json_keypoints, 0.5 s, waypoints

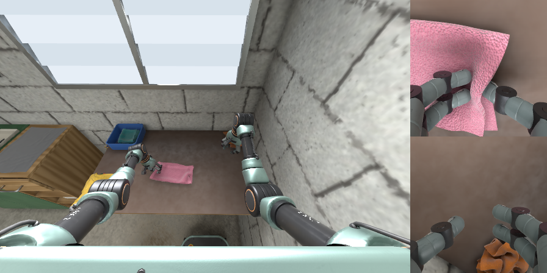R 579 -136 207, 4 14 -99, 71 69 12, 30, tips 0 -24 145, 12 23 146, -12 23 146. L 537 325 18, -2 -15 -99, 11 98 -16, 9, tips 0 11 140, 12 -16 144, -12 -15 144. Base. Head 0 50. Camera 132 1 858, 64 0 -77, 0 -100 0
{"right": {"points": [574.6, -152.0, 325.3, 561.6, -152.9, 203.4, 597.0, -118.2, 209.6], "thumb": [0.0, -24.3, 145.2], "index": [11.5, 22.8, 146.4], "middle": [-11.5, 22.8, 146.4]}, "left": {"points": [538.5, 343.9, 136.0, 538.1, 339.7, 15.2, 535.0, 311.0, 19.8], "thumb": [0.0, 10.9, 140.4], "index": [11.5, -15.6, 143.9], "middle": [-11.5, -15.2, 143.9]}, "base": [0.0, 0.0, 0.000], "head": [0.001, 0.874]}

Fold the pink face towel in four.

{"right": {"points": [575.2, -151.2, 325.6, 560.6, -152.3, 203.9, 596.5, -117.9, 209.6], "thumb": [0.0, -24.4, 145.2], "index": [11.5, 22.9, 146.3], "middle": [-11.5, 22.9, 146.4]}, "left": {"points": [537.4, 343.7, 132.2, 536.2, 331.9, 12.4, 534.1, 312.4, 16.0], "thumb": [0.0, 7.8, 140.8], "index": [11.5, -8.4, 143.3], "middle": [-11.5, -8.5, 143.4]}, "base": [0.0, -0.1, 0.000], "head": [0.001, 0.857]}
